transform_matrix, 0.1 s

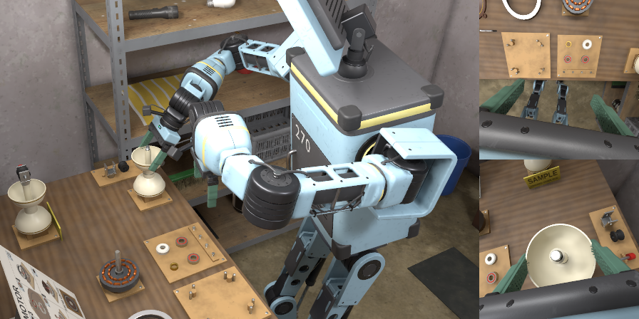R 448 -344 161, 57 8 -82, 14 -99 1, 95. L 367 -2 298, 0 0 -100, 0 -100 0, 110. Base. Camera 689 1052 1199, -29 -75 -59, -95 32 6
right matrix: 0.808 0.139 0.573 0.448 0.117 -0.990 0.076 -0.344 0.578 0.006 -0.816 0.161; gripper: 0.095
left matrix: 1.000 0.001 0.000 0.367 0.001 -1.000 0.000 -0.002 0.000 0.000 -1.000 0.298; gripper: 0.110
base: 0.000 0.000 0.000

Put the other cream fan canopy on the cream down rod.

right matrix: 0.808 0.139 0.572 0.448 0.117 -0.990 0.076 -0.344 0.577 0.006 -0.817 0.157; gripper: 0.085
